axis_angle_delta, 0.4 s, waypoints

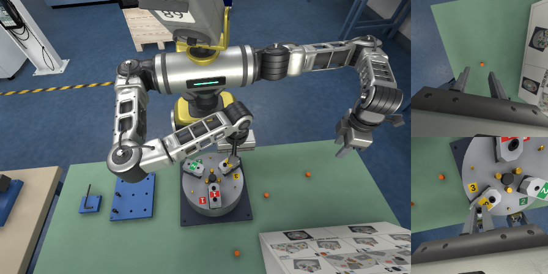R 265 68 146, 0 0 -100, -2 -100 0, 12. L 289 400 181, 0 0 -100, 93 -36 0, 42. Base. Camera 610 -21 757, -59 0 -81, 9 99 -6

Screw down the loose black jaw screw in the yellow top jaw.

right position: 0.0 0.0 0.1; rotation: 0.00 0.00 -1.00 45.8; gripper: 0.0
left position: 0.0 0.0 0.0; rotation: -0.20 -0.21 -0.96 0.1
base: 0.0 0.0 0.0
